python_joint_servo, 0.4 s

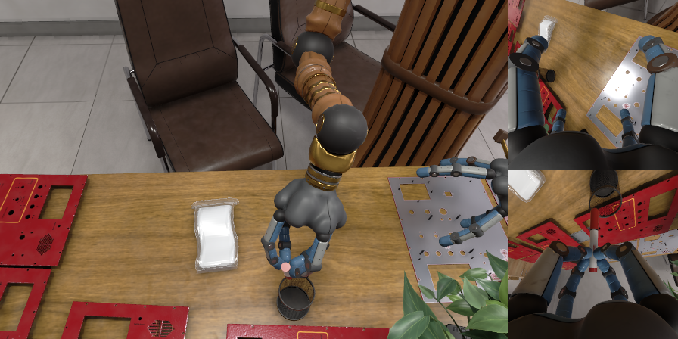R joints 5 26 -43 97 3 -85 -19, 747 73 239, 54 14 -83, 38 84 39, 15, tips 0 -16 175, 13 0 174, 4 19 176, -18 -4 176. L joints 10 -28 21 134 55 -101 12, 354 233 185, 30 -62 -72, -90 -44 0, 195, tips 0 110 179, 110 0 179, 0 -110 179, -110 0 179. Torso joints 495. Camera 988 205 924, -43 -40 -81, -68 73 0
right.servo_j([0.079, 0.450, -0.755, 1.698, 0.055, -1.485, -0.328])
right.gripper.move(0.015)
right.move_thumb(0.000, -0.016, 0.175)
right.move_index(0.013, 0.000, 0.174)
right.move_middle(0.004, 0.019, 0.176)
right.move_ring(-0.018, -0.004, 0.176)
left.servo_j([0.167, -0.496, 0.370, 2.332, 0.966, -1.769, 0.210])
left.gripper.move(0.195)
left.move_thumb(0.000, 0.110, 0.179)
left.move_index(0.110, 0.000, 0.179)
left.move_middle(0.000, -0.110, 0.179)
left.move_ring(-0.110, 0.000, 0.179)
torso.move(0.495)

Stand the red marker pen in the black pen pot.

right.servo_j([0.067, 0.429, -0.793, 1.684, 0.018, -1.424, -0.367])
right.gripper.move(0.000)
right.move_thumb(0.000, -0.015, 0.175)
right.move_index(0.014, 0.000, 0.174)
right.move_middle(0.000, 0.013, 0.173)
right.move_ring(-0.012, 0.000, 0.173)
